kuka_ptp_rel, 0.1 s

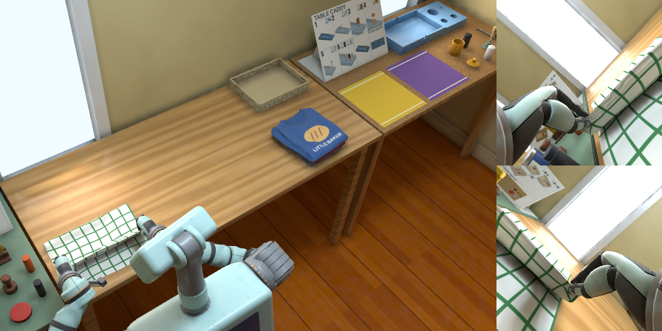R joints 35 23 -38 121 11 -96 81, 533 -83 66, 50 1 -86, 86 1 50, 0, tips 11 31 105, 15 41 105, 4 41 106. L joints 29 39 -30 127 17 -86 79, 535 177 65, 50 1 -86, -86 0 -50, 0, tips 12 -32 105, 17 -43 106, 2 -39 106. Torso joints 190. Base. Camera -451 310 1491, 52 -44 -73, -59 -80 6

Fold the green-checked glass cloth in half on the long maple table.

R: PTP_REL {A1 -0.75, A2 0.42, A3 -1.11, A4 -0.13, A5 -1.82, A6 0.98, A7 0.79}
R: GRIP(0.5)
L: PTP_REL {A1 -1.09, A2 0.17, A3 -0.70, A4 -0.07, A5 -2.18, A6 1.56, A7 0.56}
